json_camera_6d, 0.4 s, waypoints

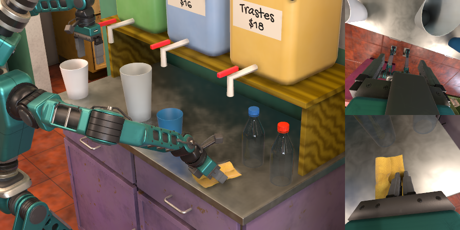R 151 193 1796, 60 51 62, 46 42 -78, 10. L -294 -209 2060, 5 88 47, 72 29 -63, 94. Camera 1841, -5 -88 -47
{"right": {"position": [0.151, 0.193, 1.796], "rotation": [0.659, -0.752, -0.016, 0.458, 0.419, -0.784], "gripper": 0.010}, "left": {"position": [-0.294, -0.209, 2.060], "rotation": [0.689, -0.371, 0.623, 0.723, 0.292, -0.626], "gripper": 0.094}}

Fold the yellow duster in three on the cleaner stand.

{"right": {"position": [0.147, 0.196, 1.803], "rotation": [0.665, -0.747, -0.004, 0.458, 0.412, -0.788], "gripper": 0.000}, "left": {"position": [-0.293, -0.209, 2.060], "rotation": [0.689, -0.370, 0.623, 0.723, 0.293, -0.626], "gripper": 0.094}}
